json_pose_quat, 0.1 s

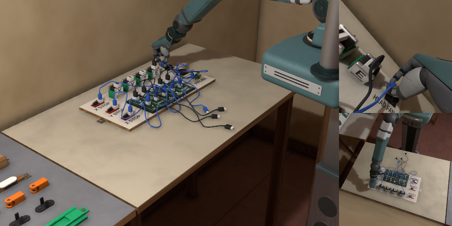R 808 -14 48, 6 -15 -99, 99 16 4, 1, tips 16 34 125, 17 56 125, 7 45 63. Base. Camera -654 1175 867, 67 -56 -49, -65 -76 -1
{"arm": {"position": [0.808, -0.014, 0.048], "rotation": [0.071, 0.646, 0.759, -0.035], "gripper": 0.001, "thumb": [0.016, 0.034, 0.125], "index": [0.017, 0.056, 0.125], "middle": [0.007, 0.045, 0.063]}, "base": [0.000, 0.000, 0.000]}

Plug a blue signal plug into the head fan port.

{"arm": {"position": [0.808, -0.019, 0.045], "rotation": [0.082, 0.635, 0.767, -0.044], "gripper": 0.000, "thumb": [0.017, 0.050, 0.120], "index": [0.019, 0.043, 0.120], "middle": [0.006, 0.045, 0.063]}}
